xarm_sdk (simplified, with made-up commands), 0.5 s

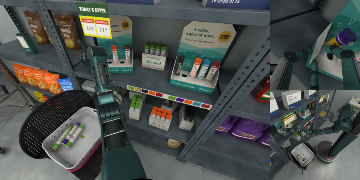R 730 355 487, 80 14 -59, 18 -98 0, 38, tips 0 -16 153, 29 17 152, -28 16 152. Base. Head 9 43. Camera 112 13 851, 73 12 -68, 16 -99 0
arm.set_servo_cartesian([730.5, 355.4, 487.2, -180.0, -54.1, 10.1])
arm.set_gripper_position(217)
arm.move_thumb(0.0, -16.2, 152.6)
arm.move_index(28.6, 16.5, 152.5)
arm.move_middle(-28.0, 16.2, 152.0)
base.move(0.0, 0.0, 0.0)
head.move(9.2, 42.5)

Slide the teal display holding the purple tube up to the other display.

arm.set_servo_cartesian([734.7, 355.9, 483.9, -180.0, -54.2, 10.1])
arm.set_gripper_position(216)
arm.move_thumb(0.0, -12.2, 152.1)
arm.move_index(25.7, 15.0, 152.4)
arm.move_middle(-31.3, 18.0, 153.6)
